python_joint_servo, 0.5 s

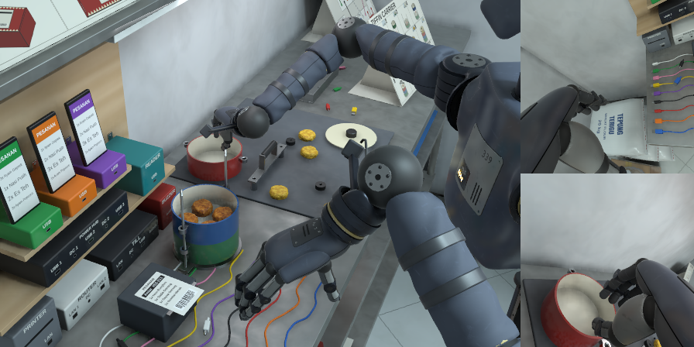R joints 88 63 -114 98 30 -91 121, 540 -523 138, 12 -37 -92, 28 -88 39, 27, tips 15 26 124, 21 67 125, 4 69 125, -12 69 122, -28 71 109. L joints 76 61 -42 124 71 -102 50, 475 270 375, 0 0 -100, -100 0 0, 96, tips 15 12 123, 21 -106 124, 4 -106 125, -13 -107 122, -28 -104 102. Torso joints 787. Base. Camera 575 861 973, -8 -82 -56, -100 8 2
right.servo_j([1.529, 1.102, -1.986, 1.703, 0.516, -1.595, 2.106])
right.gripper.move(0.027)
right.move_thumb(0.015, 0.026, 0.124)
right.move_index(0.021, 0.067, 0.125)
right.move_middle(0.004, 0.069, 0.125)
right.move_ring(-0.012, 0.069, 0.122)
right.move_little(-0.028, 0.071, 0.109)
left.servo_j([1.318, 1.070, -0.741, 2.157, 1.244, -1.778, 0.881])
left.gripper.move(0.096)
left.move_thumb(0.015, 0.012, 0.123)
left.move_index(0.021, -0.106, 0.124)
left.move_middle(0.004, -0.106, 0.125)
left.move_ring(-0.013, -0.107, 0.122)
left.move_little(-0.028, -0.104, 0.102)
torso.move(0.787)
base.move(0.000, 0.000, 0.000)

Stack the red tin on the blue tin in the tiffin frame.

right.servo_j([1.390, 1.002, -2.051, 1.561, 0.481, -1.483, 2.263])
right.gripper.move(0.028)
right.move_thumb(0.015, 0.025, 0.124)
right.move_ring(-0.013, 0.069, 0.122)
right.move_little(-0.028, 0.072, 0.109)
left.servo_j([1.318, 1.071, -0.740, 2.158, 1.245, -1.778, 0.882])
